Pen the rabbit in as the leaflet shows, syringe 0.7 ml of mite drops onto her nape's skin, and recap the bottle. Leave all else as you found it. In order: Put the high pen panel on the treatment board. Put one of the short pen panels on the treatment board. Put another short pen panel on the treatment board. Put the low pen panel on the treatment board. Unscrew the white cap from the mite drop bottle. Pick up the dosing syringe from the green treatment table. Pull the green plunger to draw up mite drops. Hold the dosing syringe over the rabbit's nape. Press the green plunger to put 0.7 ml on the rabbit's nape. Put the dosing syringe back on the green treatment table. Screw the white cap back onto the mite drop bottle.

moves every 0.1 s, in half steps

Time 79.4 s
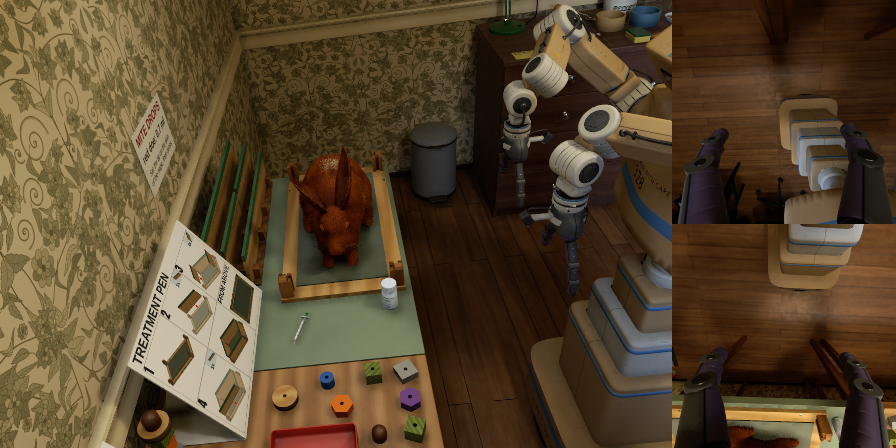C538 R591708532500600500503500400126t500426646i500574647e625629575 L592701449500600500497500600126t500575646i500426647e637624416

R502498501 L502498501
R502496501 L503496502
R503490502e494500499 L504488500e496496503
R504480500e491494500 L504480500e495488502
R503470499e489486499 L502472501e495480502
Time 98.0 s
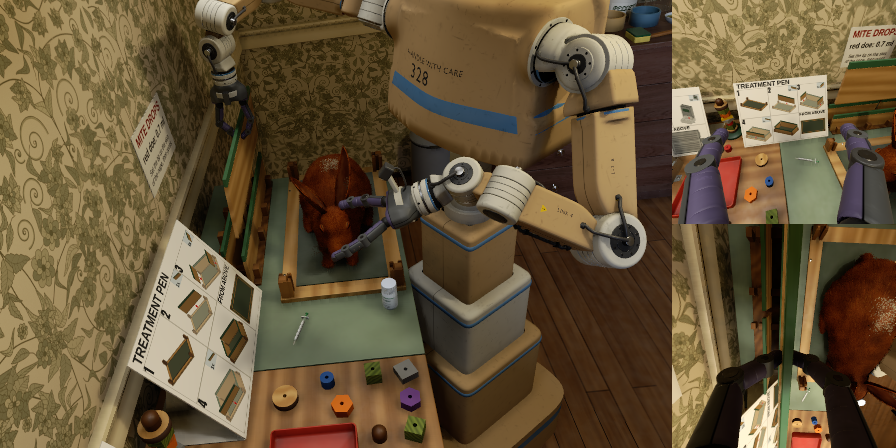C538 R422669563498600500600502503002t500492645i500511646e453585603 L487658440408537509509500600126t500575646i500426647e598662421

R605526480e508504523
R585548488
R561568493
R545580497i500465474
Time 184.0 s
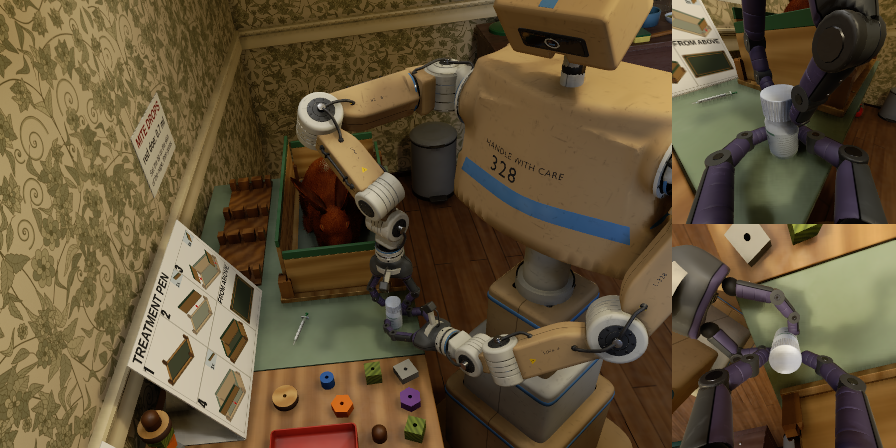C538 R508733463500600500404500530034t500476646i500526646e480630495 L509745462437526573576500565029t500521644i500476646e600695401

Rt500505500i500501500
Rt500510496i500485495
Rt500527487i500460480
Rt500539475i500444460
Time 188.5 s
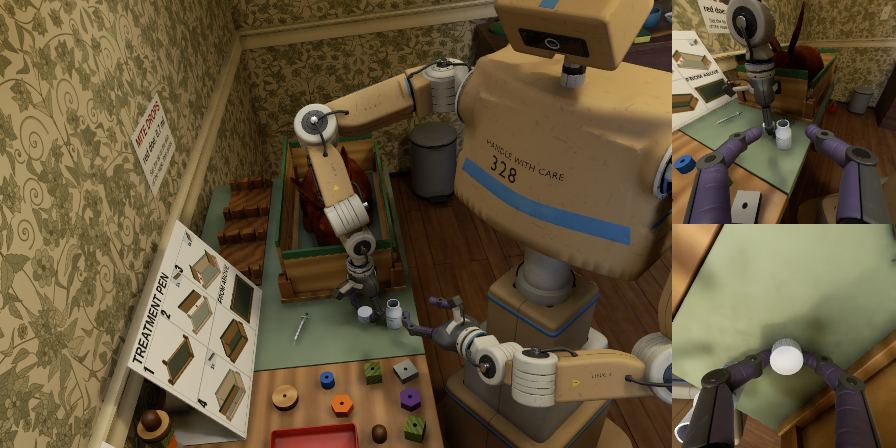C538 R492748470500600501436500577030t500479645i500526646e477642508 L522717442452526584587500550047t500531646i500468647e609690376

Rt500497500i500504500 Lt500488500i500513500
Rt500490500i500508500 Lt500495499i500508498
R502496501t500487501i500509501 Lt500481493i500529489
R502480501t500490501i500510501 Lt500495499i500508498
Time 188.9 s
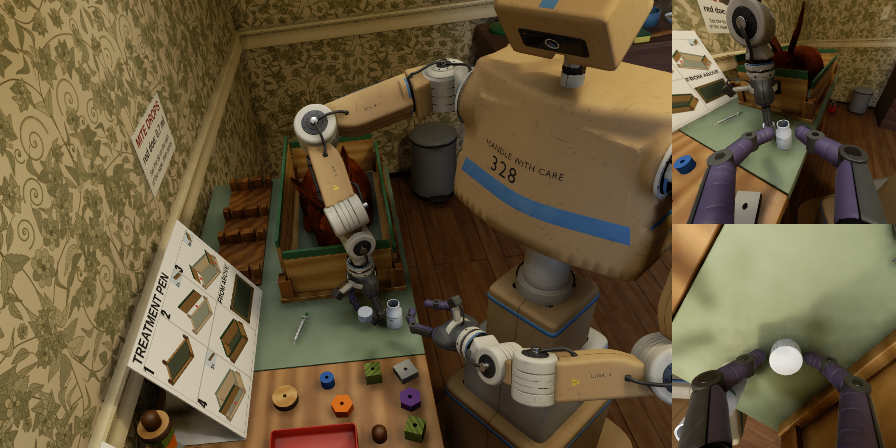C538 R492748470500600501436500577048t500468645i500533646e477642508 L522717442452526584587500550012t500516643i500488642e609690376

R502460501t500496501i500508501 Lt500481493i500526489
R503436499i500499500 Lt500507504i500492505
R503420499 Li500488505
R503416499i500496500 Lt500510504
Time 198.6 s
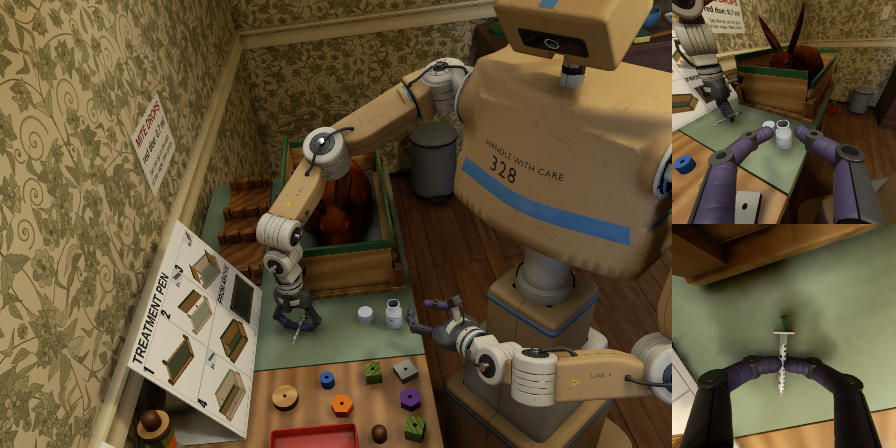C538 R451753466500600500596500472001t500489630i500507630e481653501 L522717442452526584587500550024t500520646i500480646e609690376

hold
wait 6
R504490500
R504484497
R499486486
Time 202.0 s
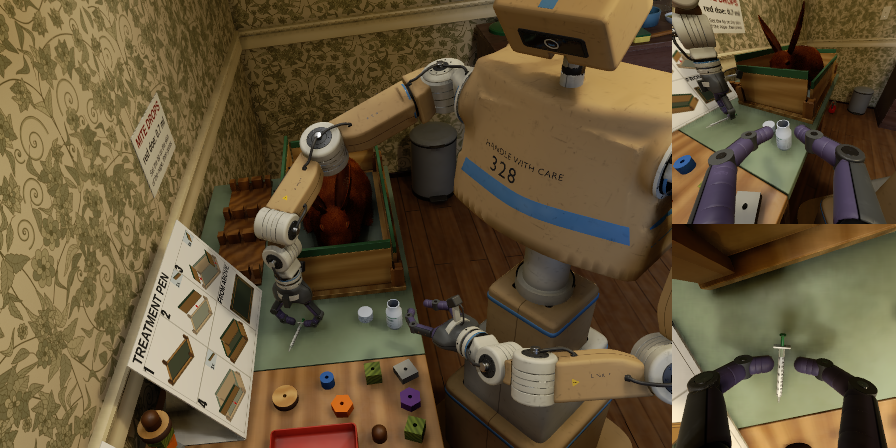C538 R452749466500600500596500471020t500481630i500518631e480651503 L522717442452526584587500550024t500520646i500480646e609690376

R499504502
R501506503499502502500
R501506503499502502500
R501506503
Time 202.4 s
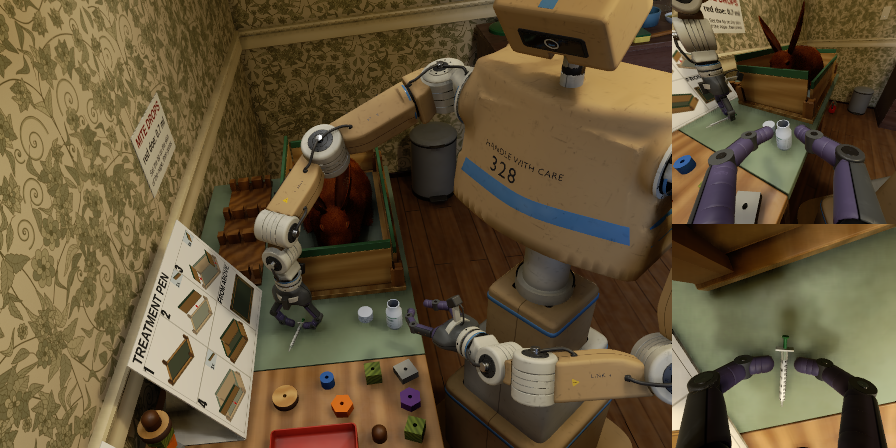C538 R451751466500600500595500470020t500482630i500518631e481652502 L522717442452526584587500550024t500520646i500480646e609690376

R503506502
R504508500
R504508500
R504506500
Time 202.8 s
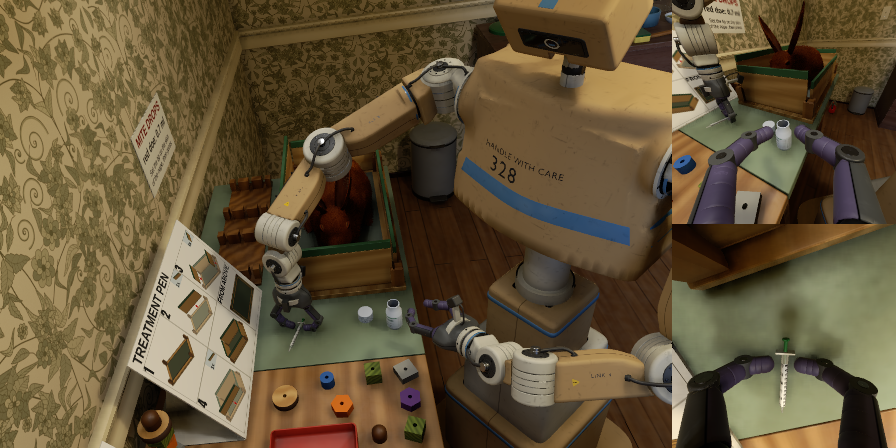C538 R451753466500600500595500470020t500482629i500518630e481654501 L522717442452526584587500550024t500520646i500480646e609690376

R503496502
Ri500500501
Rt500500501
R504496500
hold
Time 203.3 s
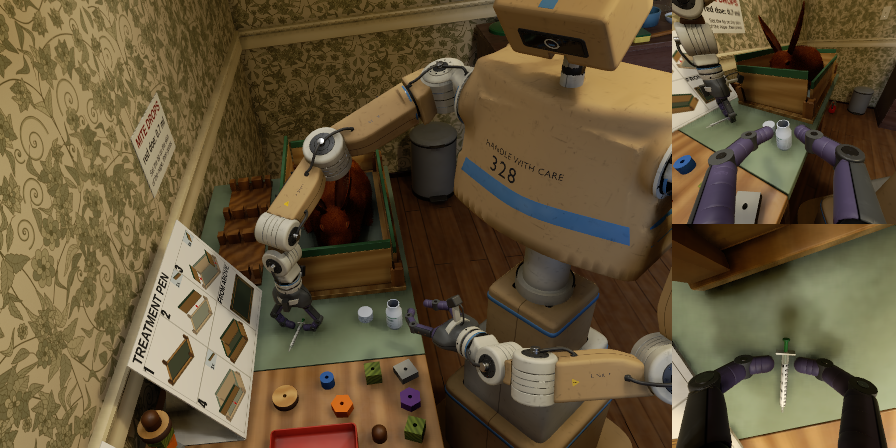C538 R451753466500600500595500470020t500482630i500518630e481654501 L522717442452526584587500550024t500520646i500480646e609690376

hold
Rt500505500i500495500
hold
Ri500495500
Rt500503500i500495500
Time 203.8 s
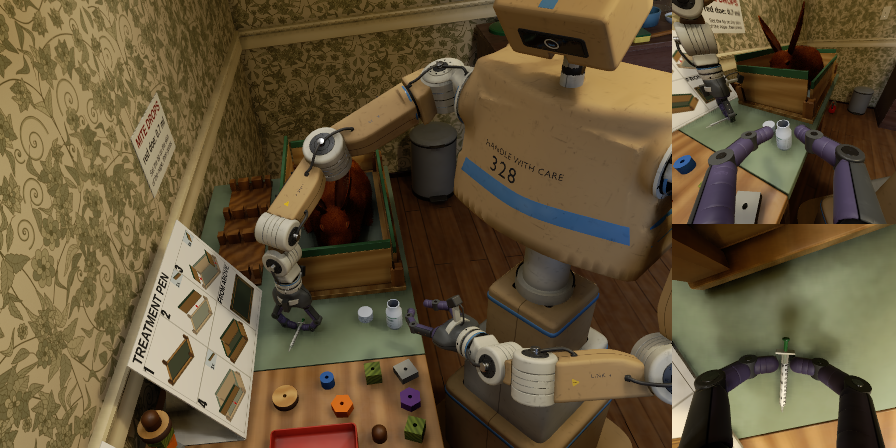C538 R451753466500600500595500470010t500486630i500513630e481654501 L522717442452526584587500550024t500520646i500480646e609690376

R503498502t500503500i500495500
Rt500503500i500495500
Rt500503500i500495500
Rt500499500i500500501
Rt500500499i500498498
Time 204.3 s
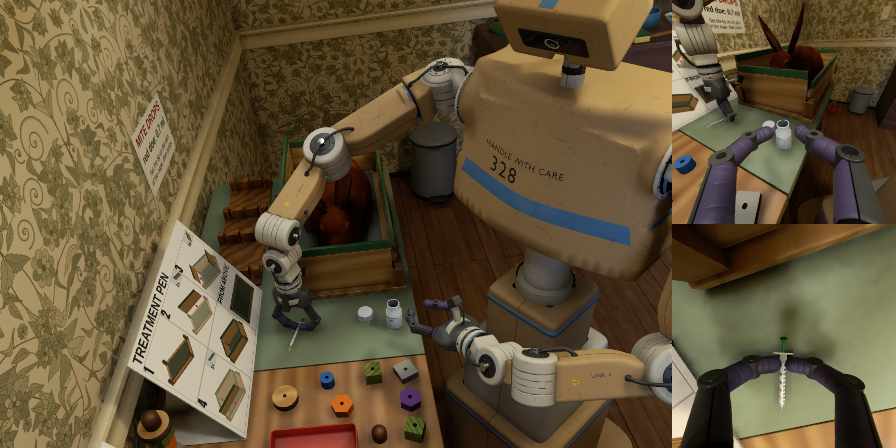C538 R451753466500600500595500470004t500489630i500509631e481654501 L522717442452526584587500550024t500520646i500480646e609690376

Rt500502498i500496497
hold
hold
Ri500496499
R506498501
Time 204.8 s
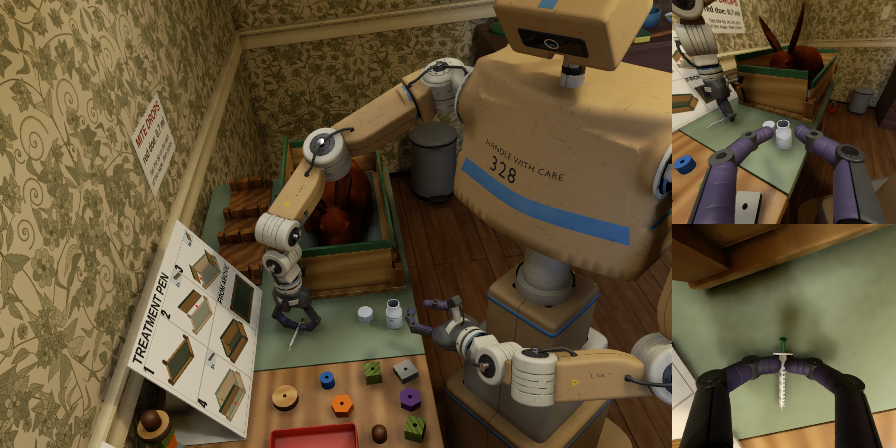C538 R451753466500600500595500470002t500489629i500508629e481654501 L521717442452526584587500550024t500520646i500480646e609690376

hold
Rt500503499
R503498502
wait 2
R503496502 L502494501
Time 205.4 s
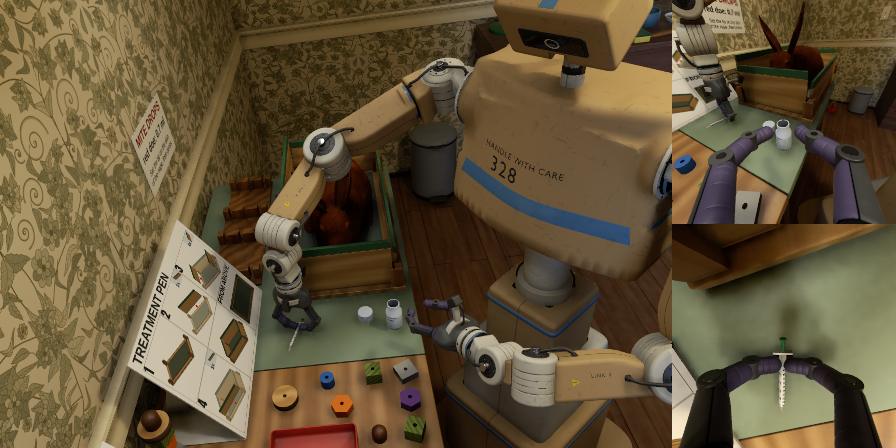C538 R451753466500600500595500470002t500489629i500508630e481654501 L522717442452526584587500550024t500520646i500480646e609690376

R504484500e506496490 L502484501e495490509
R504468500e509482489 L503466499e496476516
R506450501e508466490 L503452499e497464519
R505446503e506462494 L503446502e496460516
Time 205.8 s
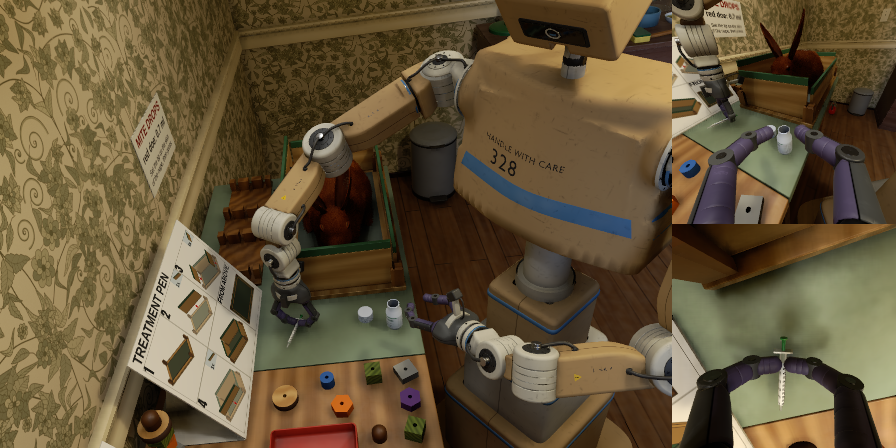C538 R451747466500600500595500470001t500490629i500508630e482650501 L521712441452526584587500550024t500520646i500480646e610686379

R505448503e507464492 L503450502e495460513
R505460503e510470485 L503460499e493460512
R506476501 L503478499e494476510
hold
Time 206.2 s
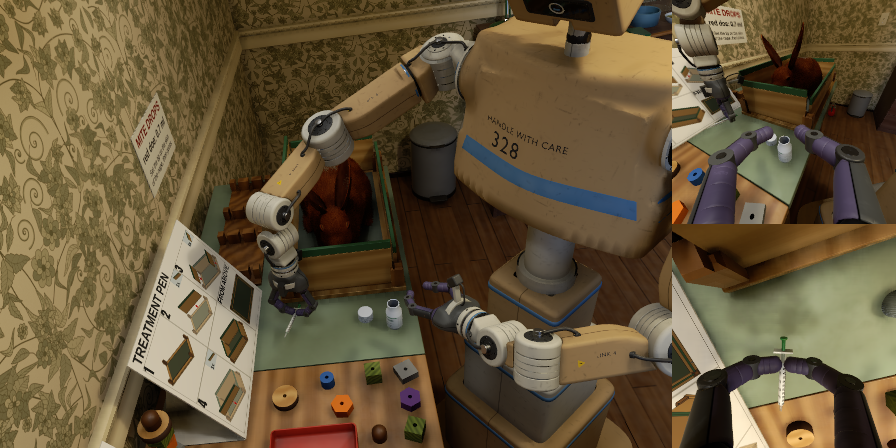C538 R451740466500600500595500470001t500490629i500508630e483644501 L521704442452526584587500550024t500520646i500480646e609679381

hold
hold
Ri500495497
Rt500503499
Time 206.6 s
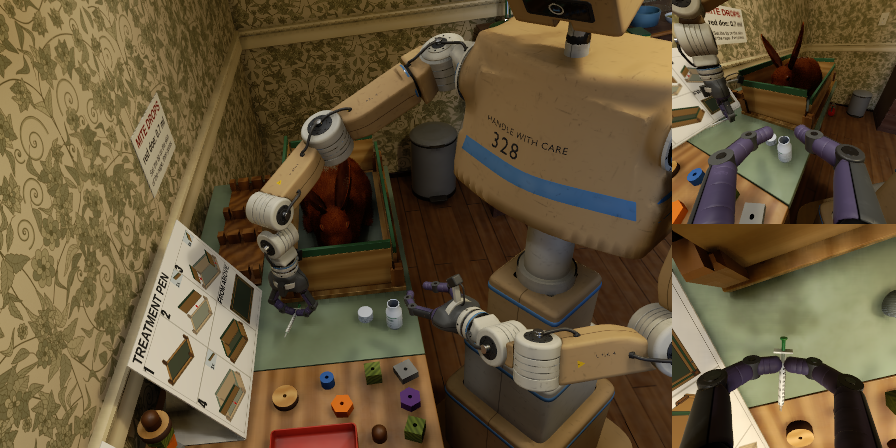C538 R451740466500600500595500470001t500490629i500508630e483644501 L521704442452526584587500550024t500520646i500480646e609680382

R506490497496508500500t500505498i500491495
R512482491488518498500t500507496i500489493
R518472485478530495500
R523464479472540493500t500507496i500488493
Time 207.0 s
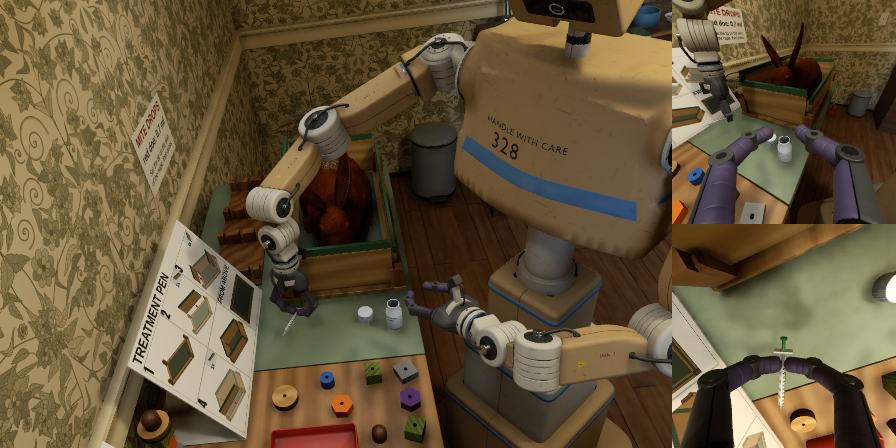C538 R452737464501600492591496459001t500490629i500508630e481644508 L521704441452526584587500550024t500520646i500480646e609680382

R536452476466552488500
R551440478459562484500
R570430486456570480500
R584424494455572477500
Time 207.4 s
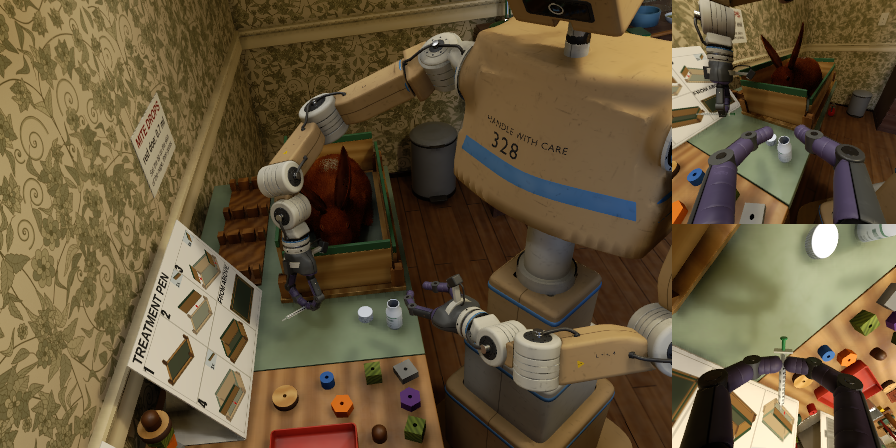C538 R461727459501594466566474430001t500490630i500507631e481646531 L521704442452526584587500550024t500520646i500480646e609680382

R594422500455576475500
R597424503456574473500
R593432506456572469500
R587440505456572464500
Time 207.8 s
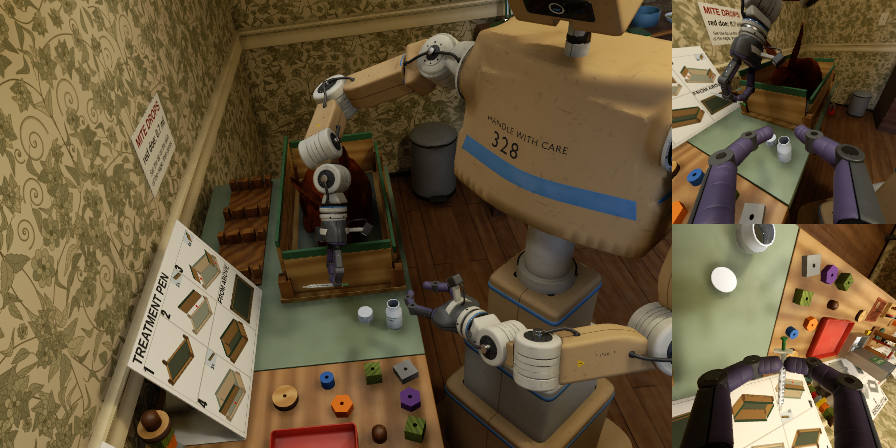C538 R479712459491580441518443420001t500490630i500507631e489646555 L522704442452526584587500550024t500520646i500480646e609680381

R572454501456570460500
R557466495455566457500
R541478493453564453500
R528488490453564453500
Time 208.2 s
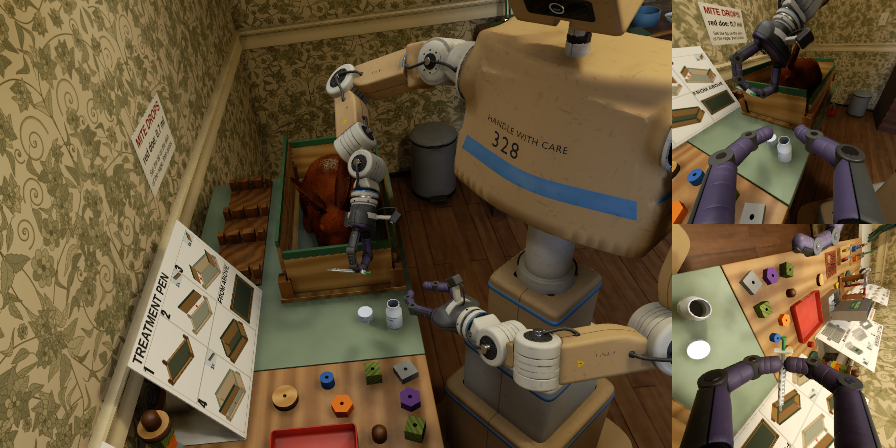C538 R491704458481564426463425445001t500490630i500507631e497646566 L521704442452526584587500550024t500520646i500480646e609680381

R517498491453562453500
R512508491453562453500e553566504
R511514492450562454500e566580496
R512518495449560456500e584590489
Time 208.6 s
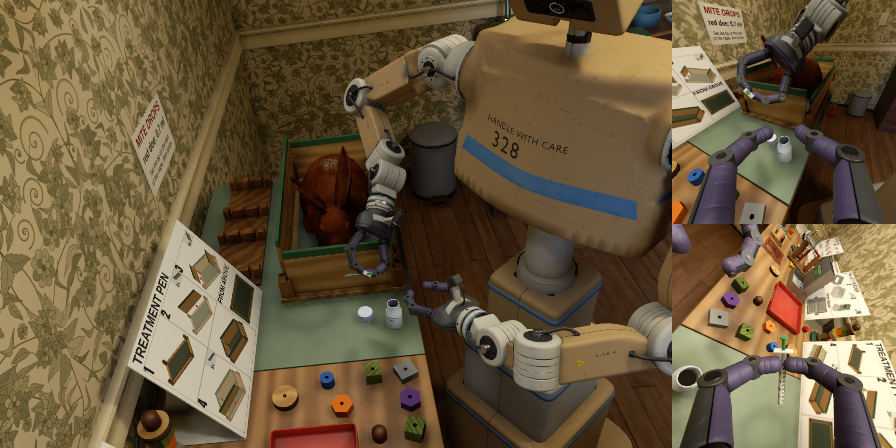C538 R493704456466547419425434493001t500490630i500507631e507658568 L521704442452526584587500550024t500520646i500480646e609680381

R518522501445560458500e607596484
R525524505442560465500e624594475
R538524514439558473500
R552522522437554481500
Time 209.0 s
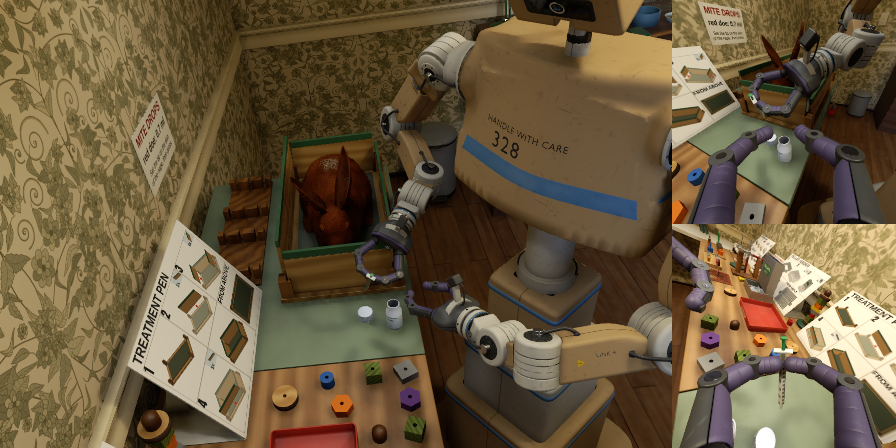C538 R497708457444527422419465546001t500490630i500507631e530675564 L522704442452526584587500550024t500520646i500480646e609680381

R555518524441546488500
R551516519447538493500
R541512516459530496500
R531506510470520497500
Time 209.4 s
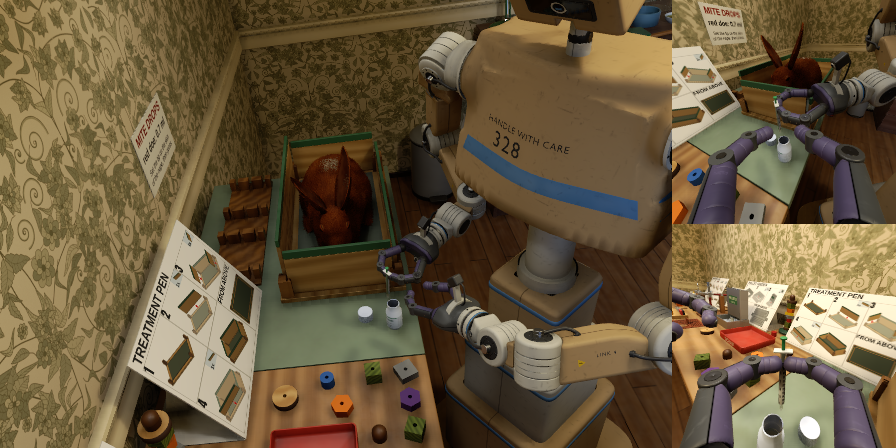C538 R506711462425504434434493575001t500490630i500507631e553683556 L522704441452526584587500550024t500520646i500480646e609680381

R519502506483512497500
hold
hold
hold
hold
